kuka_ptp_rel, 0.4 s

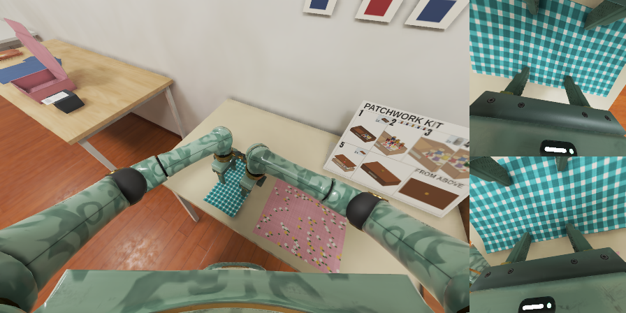R joints 45 18 -65 93 77 -108 39, 426 -53 14, 5 9 -99, 84 -54 0, 70. L joints 56 10 -67 70 86 -104 -37, 480 32 15, -6 -9 -99, -84 54 0, 69. Torso joints 347. Base. Head 1 53. Camera 135 1 596, 61 1 -80, 1 -100 0

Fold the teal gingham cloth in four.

R: PTP_REL {A1 0.07, A2 -0.09, A3 0.04, A4 -0.09, A5 0.30, A6 -0.17, A7 0.38}
R: GRIP(50.5)
L: PTP_REL {A1 -0.10, A2 0.00, A3 -0.03, A4 0.09, A5 -0.32, A6 0.30, A7 -0.68}
L: GRIP(54.7)
